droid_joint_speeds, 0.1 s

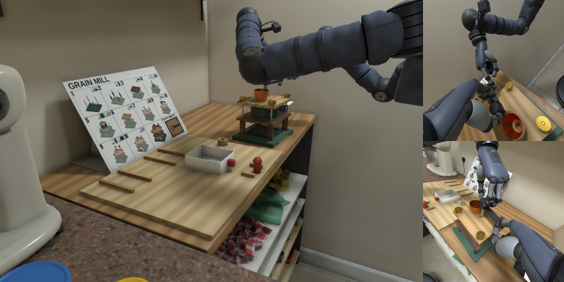R joints 41 16 -20 102 57 -96 8, 530 -70 1094, -22 26 -94, 77 64 0, 0, tips 32 78 95, 29 110 121, 5 40 64, -10 37 59, -22 37 54. L joints 72 27 -54 82 91 -84 -37, 570 65 1137, 0 0 -100, -8 100 0, 26, tips 16 -27 124, 23 -65 125, 6 -69 125, -10 -41 58, -22 -40 53. Torso joints 800. Camera -155 956 1308, 71 -61 -35, -65 -76 -1

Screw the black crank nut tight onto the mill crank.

[0.00, 0.01, 0.01, -0.03, 0.01, 0.01, -0.03, 1.00, 0.000, 0.000, 0.000, 0.000, 0.000, 0.000, 0.000, 0.000, 0.000, 0.000, 0.000, 0.000, 0.000, 0.000, 0.000, -0.03, 0.23, -0.19, 0.82, -1.21, 0.32, 2.49, 0.74, 0.000, 0.000, 0.000, 0.000, 0.000, 0.000, 0.000, 0.000, 0.000, 0.000, 0.000, 0.000, 0.000, 0.000, 0.000, 0.000]
